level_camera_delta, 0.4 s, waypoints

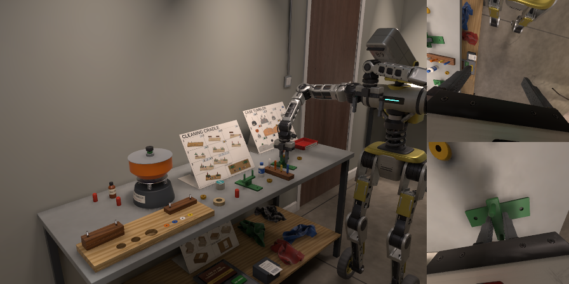R 393 734 1862, 0 100 0, 78 0 -62, 21. L 709 380 1559, 0 100 0, 66 0 -75, 110. Base. Camera 773, -1 31 95, 100 3 0

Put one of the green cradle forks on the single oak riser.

R494458495500508500479 L500500500 B500500500
